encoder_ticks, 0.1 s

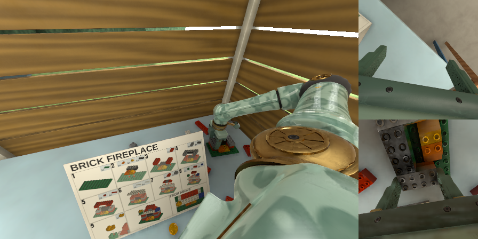R joints 73 101 -97 114 97 -66 -17, 296 -512 784, 0 0 -100, -79 61 0, 63. L joints 106 73 -78 137 147 -125 109, 350 291 1009, 0 0 -100, 0 100 0, 110. Torso joints 263. Base. Head -48 40. Camera 153 -62 1310, 51 -57 -64, -74 -67 0
2877,3193,945,3350,3157,1294,1850,63,3253,2883,1158,3602,3718,627,3284,110,263,0,0,2048,1501,2504

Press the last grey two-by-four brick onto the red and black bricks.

2875,3192,945,3350,3157,1295,1851,53,3254,2882,1158,3602,3719,626,3285,110,263,0,0,2048,1501,2504
